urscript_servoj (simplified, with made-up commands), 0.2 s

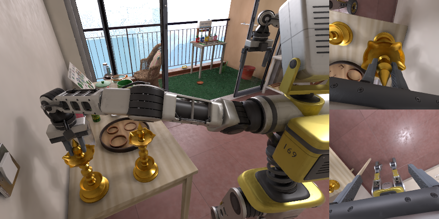R joints 135 19 -103 83 -48 98 -117, 400 -55 417, 0 0 -100, 0 -100 0, 110. L joints 30 119 -67 53 130 -82 131, 105 756 247, 0 0 -100, -25 97 0, 31. Torso joints 467. Base. Camera -357 485 689, 84 -9 -54, -13 -99 -2
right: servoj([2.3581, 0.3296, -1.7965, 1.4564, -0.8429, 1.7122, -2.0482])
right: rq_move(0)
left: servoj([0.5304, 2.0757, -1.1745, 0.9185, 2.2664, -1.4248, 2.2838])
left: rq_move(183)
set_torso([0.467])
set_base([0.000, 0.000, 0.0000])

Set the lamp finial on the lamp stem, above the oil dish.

right: servoj([2.3575, 0.3306, -1.7968, 1.4568, -0.8434, 1.7118, -2.0489])
left: servoj([0.6018, 2.0628, -1.1602, 0.9252, 2.1873, -1.4523, 1.8671])
left: rq_move(255)
set_base([0.000, 0.000, 0.0001])
